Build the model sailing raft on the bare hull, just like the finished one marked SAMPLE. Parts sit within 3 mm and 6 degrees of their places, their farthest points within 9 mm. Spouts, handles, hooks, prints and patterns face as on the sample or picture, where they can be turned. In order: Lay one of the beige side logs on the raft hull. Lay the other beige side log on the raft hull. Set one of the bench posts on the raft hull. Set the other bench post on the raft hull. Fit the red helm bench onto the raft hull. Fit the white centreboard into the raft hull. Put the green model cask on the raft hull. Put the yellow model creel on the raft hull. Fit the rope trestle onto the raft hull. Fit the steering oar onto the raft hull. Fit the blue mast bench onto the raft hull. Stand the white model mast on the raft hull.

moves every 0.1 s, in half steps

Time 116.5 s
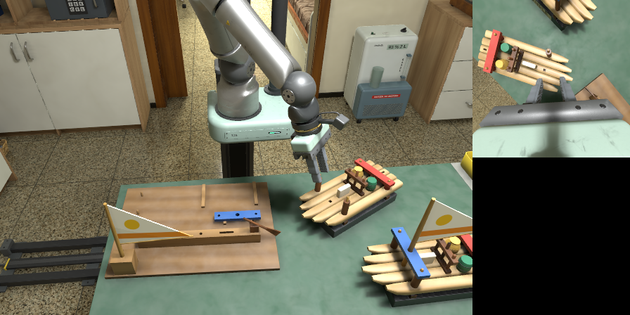C540 R539659418530594481447500415034e466557483

R415516461498462501500
R415520461498464501500
R415522461501464502500
R415526461501462502500
R415528463500464500500e431572478
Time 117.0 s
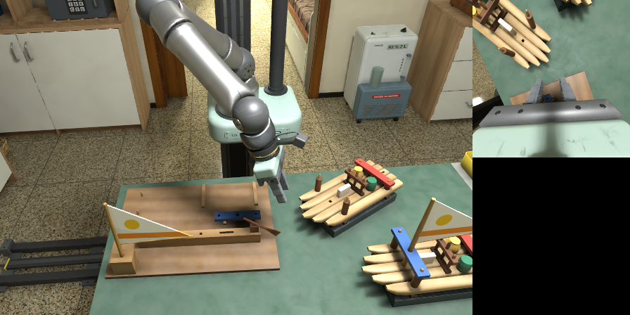C540 R516664407534594493480500402034e443574476

R424528467500468500500e445566480
R436526472498472501500e462552484
R457518481499480502500e478534489
R474510489501490502500
R490504494500496500500
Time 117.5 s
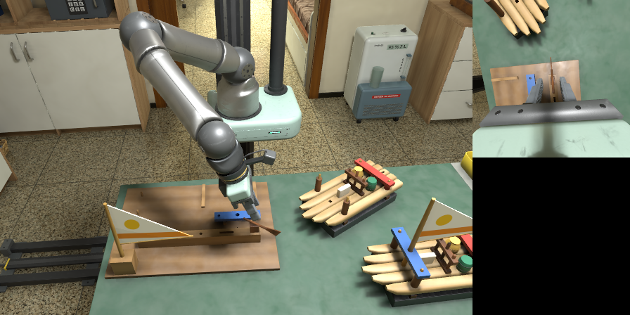C540 R500669401535594501503500400034e433586472

hold
R500500500
hold
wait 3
R500510500
R499520498501500502500
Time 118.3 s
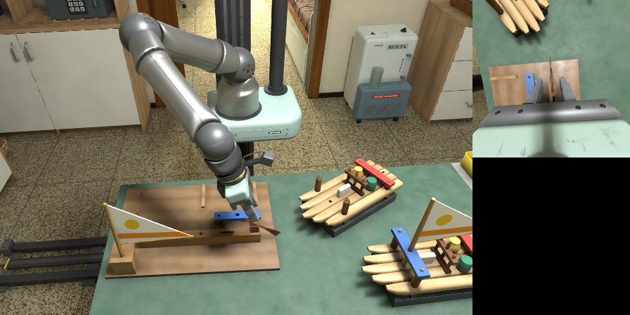C540 R500670400535594501503499400034e433587472

R499536498
R500548500
R498550501
R498542501
R500530500
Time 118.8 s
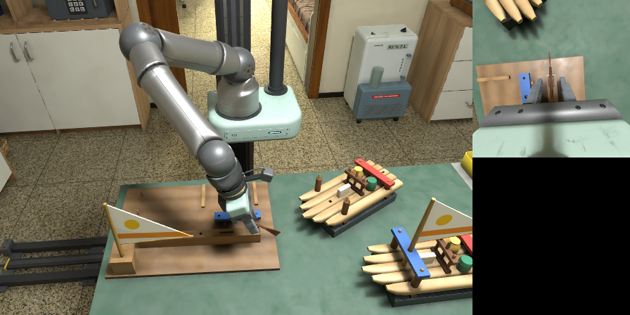C540 R500682400534594501503500400034e433592469

R500520500
R500510500
hold
hold
R500500500500500500466
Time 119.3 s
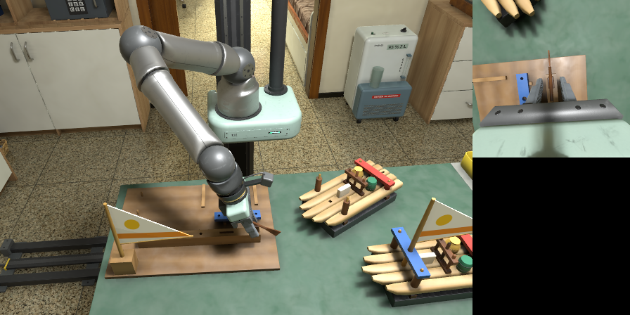C540 R500685400534594501503500400034e433593468

hold
hold
hold
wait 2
R500490500
R500476500
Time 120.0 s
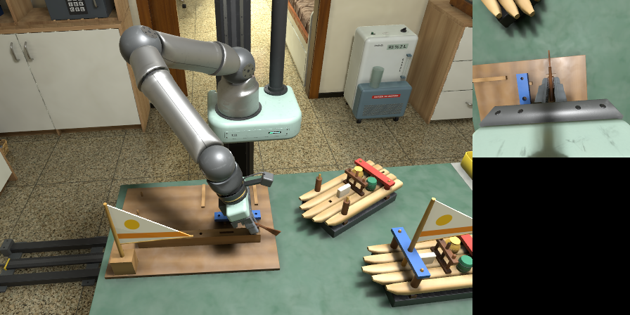C540 R500684400534594501503500400011e433592468

R500458500
R504446501500498500500
R519442503500496500500e508480508
R536446502500494500500
R554450506502492499500
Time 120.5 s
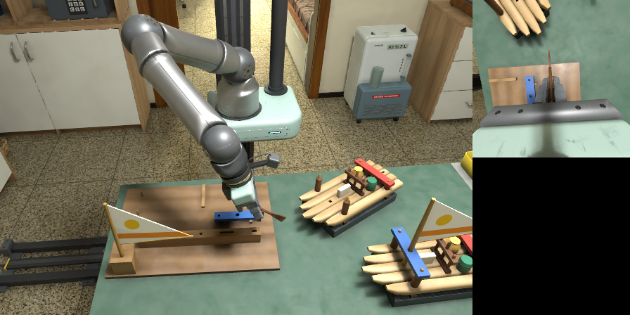C540 R504670401534594502506500400011e435586470

R572450511502490499500
R585452514500488500500
R592456518500488500500
R597462519500486500500e547488476
R598466525500486500500e547492475
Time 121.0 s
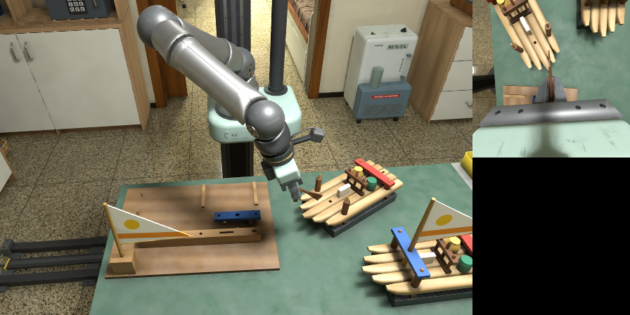C540 R527657405534594506517500401011e447581465

R595474530500486500500
R597480535499486498500
R597488542499484498500
R594494547500484500500
R591502551500486500500
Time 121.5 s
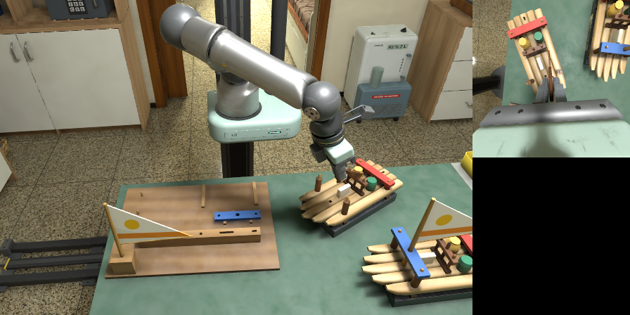C540 R554653415532594511531500405011e462578459

R590510554502486499500e552506477
R585518559502484499500e552510477
R581524560499484498500e553508481
R578528565499486498500e556506484
R575532566500486500500e558508484
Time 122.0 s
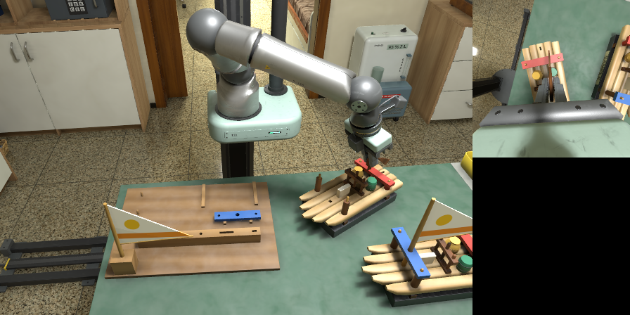C540 R577658431531594516544500410011e478580454

R570538566500486500500e558512484
R563544563500488500500e556514486
R549548551500492500500
R535548536500494500500
R517538518
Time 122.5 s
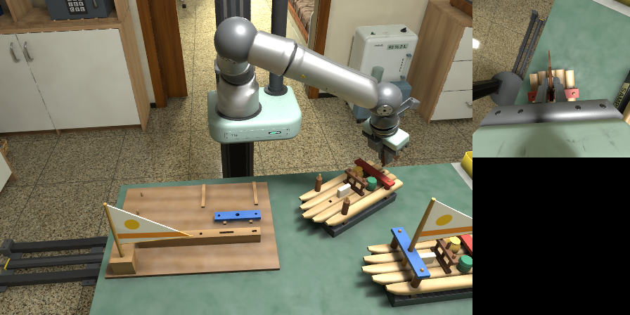C540 R593670446529594519553501415011e492584450

R504526505
R498512501
hold
hold
R499500498
hold
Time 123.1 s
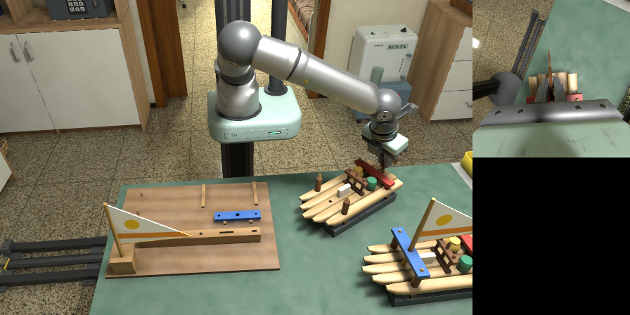C540 R593674447529594519553500415011e493585449

hold
hold
R500502500
R501506498501498498500
R501508498
R501510498499500498500
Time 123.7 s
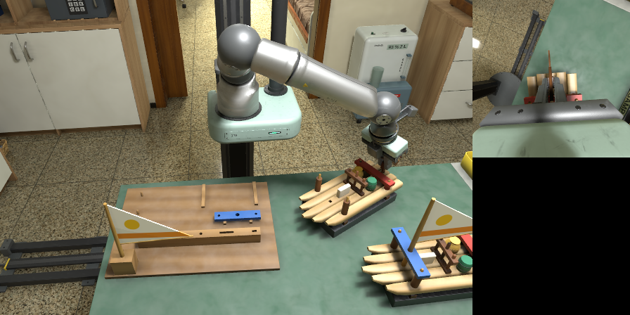C540 R593675446530593520554500416011e493586448

R500510500
R500510500
R500510500
R500510500
R500512500
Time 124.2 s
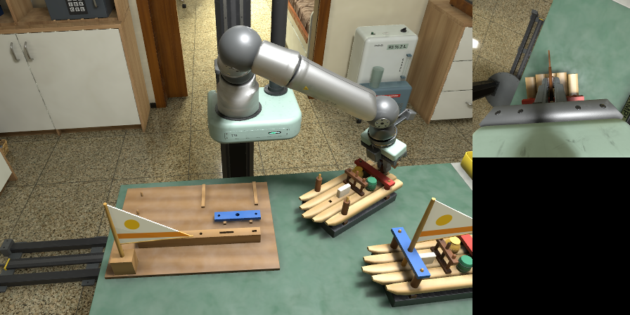C540 R594678446530593519554500416011e494587448

R500512500
R500510500
R500510500
R500510500
R500514500
R500516500
R500518500
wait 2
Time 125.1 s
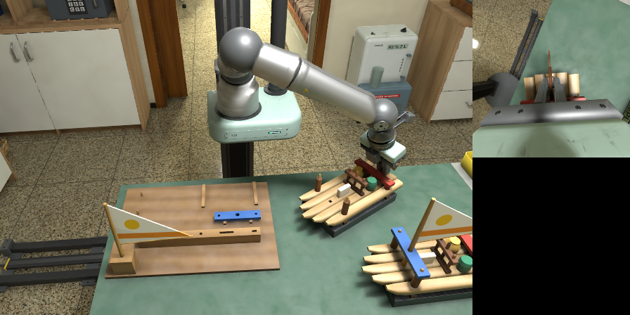C540 R594680447530593519554500416011e494588447

R500508500
R500502500500500500511
R500500500
hold
hold
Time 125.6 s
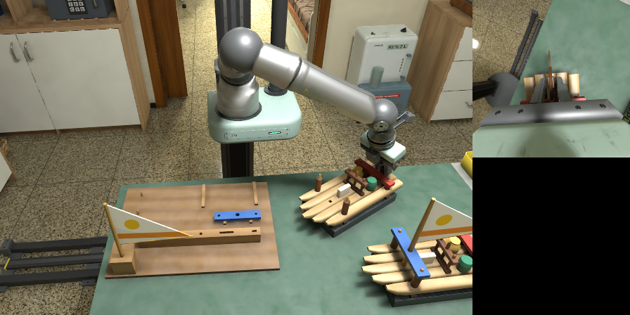C540 R594680447530593519554500416022e494588447

R500496500
R500488500
R500478500
R499458498
R498442499e484482511
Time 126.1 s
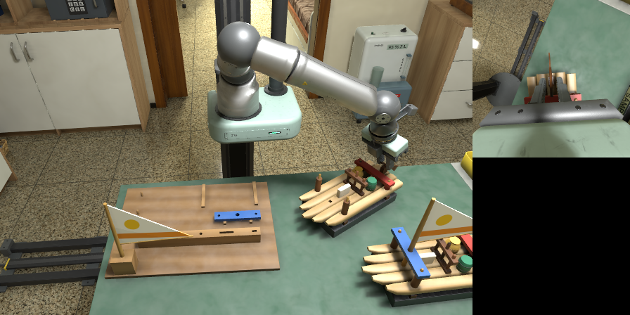C540 R593672446530593519554500416022e493585449

R494444500
R487456497502502499526
R464462489500506500500
R437466482501510502500
R417472477500512500500
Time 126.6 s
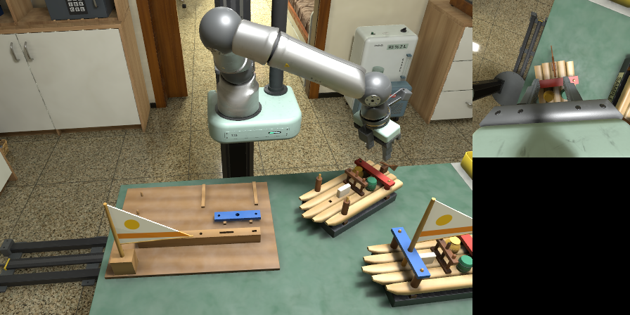C540 R583661444531593517549500413048e483579454

R407478472500512500500
R400484470501514502500e414484532
R398492470501514502500e416490534
R398500470500514500500e421492538
R401506472500516500500e426496539
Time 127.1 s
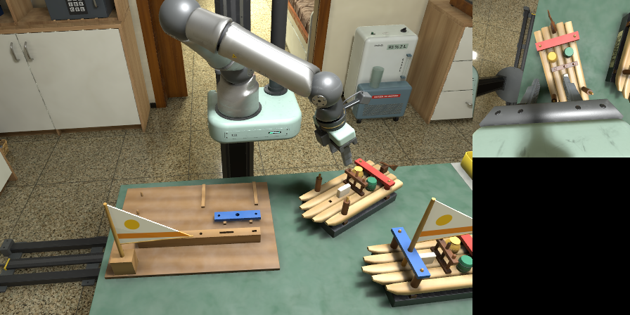C540 R555658436533593513536500407048e460574464

R401512472501516502500e431502536
R401518472501514502500
R401526472501514502500
R403530471501514502500
R405534472499514502500
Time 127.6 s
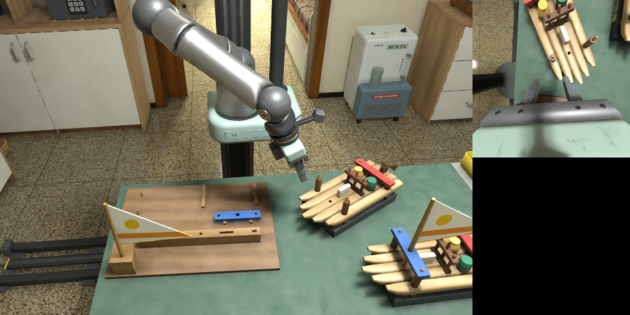C540 R528664428534594508523500403048e443576474

R405538472499514502500
R408542474500512500500
R407546472500512500500e452530520
R410548473501514502500e457530516
R414550474501514502500
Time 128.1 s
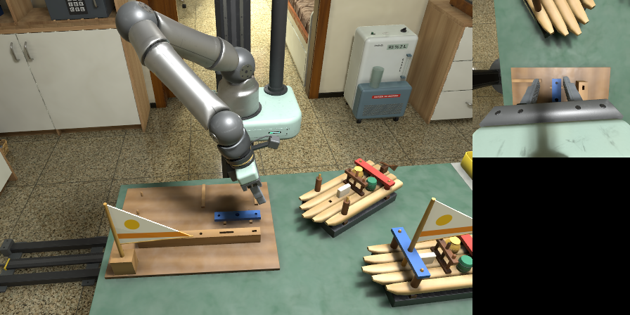C540 R502677421534594504510500401048e430582480

R423548478501512502500
R435540483499508502500
R457528489498506501500
R475516492500504500500
R489508497
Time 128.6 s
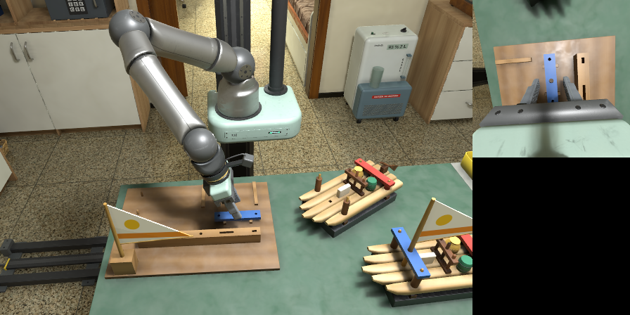C540 R489685417534594502504500400048e424588482

hold
hold
hold
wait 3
R500506500
R500516500
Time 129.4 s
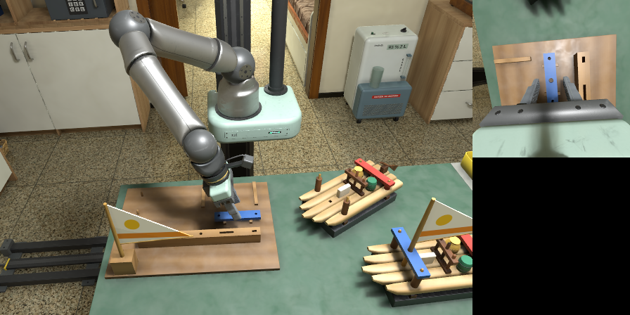C540 R489686417534594502504500400048e424588482

R500524500498502501500
R500528500
R500524500
R501518502
R501508502
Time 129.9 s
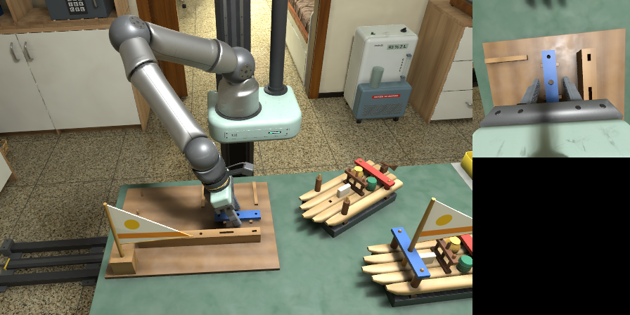C540 R489692417533594501503500400048e424590480

R500502500
R500500500500500500465
R500500500
hold
hold
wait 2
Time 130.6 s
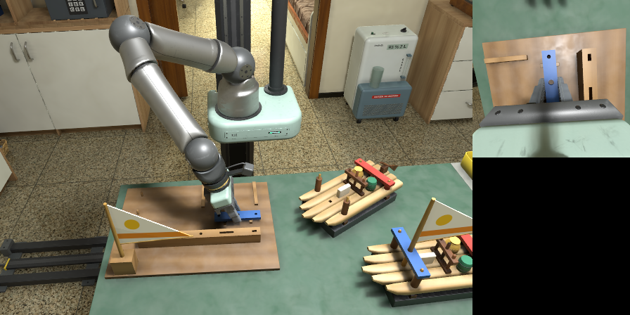C540 R489692417533594501503500400025e424590480

R500490500
R502478499e498496509
R508462500500504500500
R515452500502508499500
R530452502500514500500
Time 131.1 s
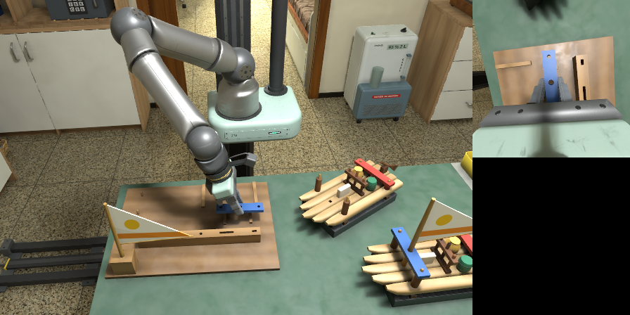C540 R492683417533594499499500400025e425586482

R544458500500520500500
R559462502500528500500
R569466502500532500500
R573470502500534500500
R573474502502534499500
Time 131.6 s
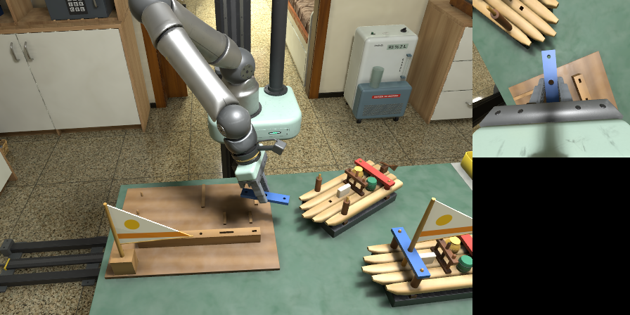C540 R509674418531594490470500405025e439572482

R573474502501534498500e570452497
R573474502499536498500e575452502
R571474503500536500500e583452506
R573474502500534500500e587456507
R573474502500536500500e588460511
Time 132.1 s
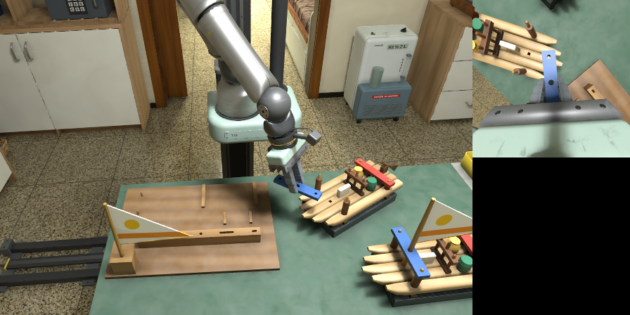C540 R530667418527594480440500420025e462559483

R571474503500536500500e587466513
R571476503500534500500e581474515
R569478504500532500500e576480512
R559486502500528500500e562488506
R544498502500524500500e548494499
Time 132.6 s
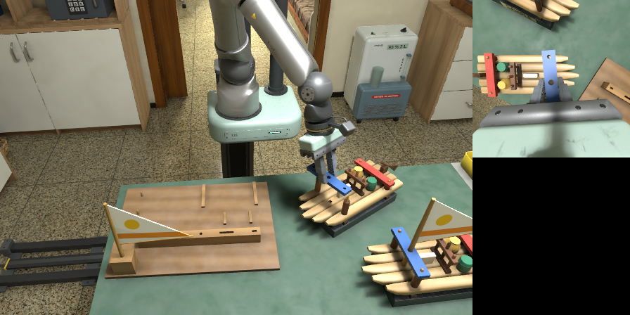C540 R548662419519594473419500441025e483552485

R527508501500516500500
R515512500
R504510501500502500500
hold
hold
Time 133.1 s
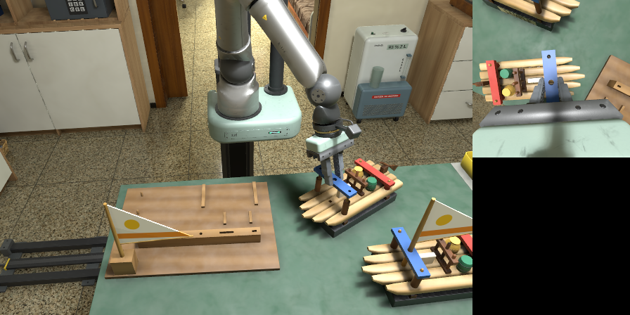C540 R550663419518594472416500446025e488552484

R500500500
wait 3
R500502500
R500506500500502500500
R501510502
R501510502
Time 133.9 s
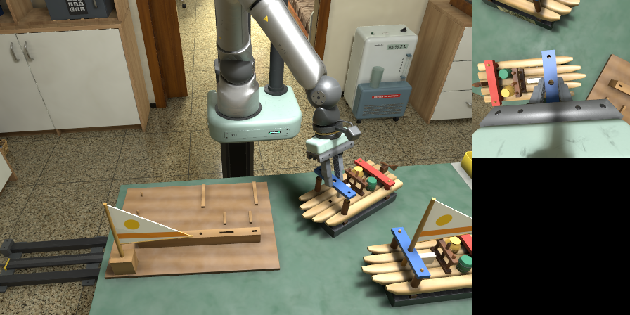C540 R551665419517594472415500447025e489553484

R500510500499502498500
R500510500
R500510500
R500512500
R500512500
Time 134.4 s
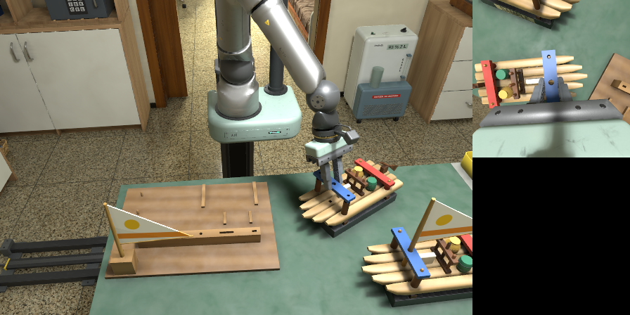C540 R551668419518594472415500447025e489553482

R500514500
R500514500
R500514500
R501514502
R500514500
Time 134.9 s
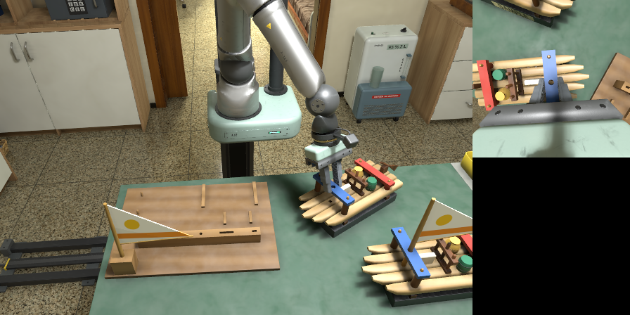C540 R551670419518594472415500447025e491554481

R501516502
R501520502500500500500
R501522502
hold
hold
R501512502
